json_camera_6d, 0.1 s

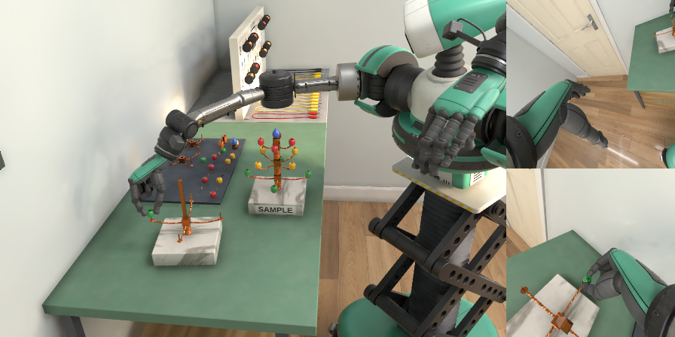R -249 100 1124, 10 97 23, -98 14 -15, 4, tips 15 34 124, 16 61 125, 6 45 62, -11 43 56, -22 42 51. L 311 -25 750, 6 88 47, 86 -29 43, 96, tips 15 12 123, 21 -106 124, 4 -106 125, -13 -107 122, -28 -104 102. Base. Camera 1537, -6 -88 -47
{"right": {"position": [-0.249, 0.100, 1.124], "rotation": [0.182, 0.211, -0.961, -0.978, 0.140, -0.154], "gripper": 0.004, "thumb": [0.015, 0.034, 0.124], "index": [0.016, 0.061, 0.125], "middle": [0.006, 0.045, 0.062], "ring": [-0.011, 0.043, 0.056], "little": [-0.022, 0.042, 0.051]}, "left": {"position": [0.311, -0.025, 0.750], "rotation": [-0.511, -0.379, 0.771, 0.858, -0.285, 0.428], "gripper": 0.096, "thumb": [0.015, 0.012, 0.123], "index": [0.021, -0.106, 0.124], "middle": [0.004, -0.106, 0.125], "ring": [-0.013, -0.107, 0.122], "little": [-0.028, -0.104, 0.102]}, "base": [0.000, 0.000, 0.000]}

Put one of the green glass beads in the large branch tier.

{"right": {"position": [-0.248, 0.108, 1.128], "rotation": [0.181, 0.211, -0.961, -0.978, 0.140, -0.153], "gripper": 0.000, "thumb": [0.017, 0.045, 0.121], "index": [0.017, 0.051, 0.122], "middle": [0.006, 0.045, 0.062], "ring": [-0.011, 0.043, 0.056], "little": [-0.022, 0.042, 0.051]}, "left": {"position": [0.311, -0.025, 0.750], "rotation": [-0.511, -0.379, 0.771, 0.857, -0.286, 0.428], "gripper": 0.096, "thumb": [0.015, 0.012, 0.123], "index": [0.021, -0.106, 0.124], "middle": [0.004, -0.106, 0.125], "ring": [-0.013, -0.107, 0.122], "little": [-0.028, -0.104, 0.102]}, "base": [0.000, 0.000, 0.000]}
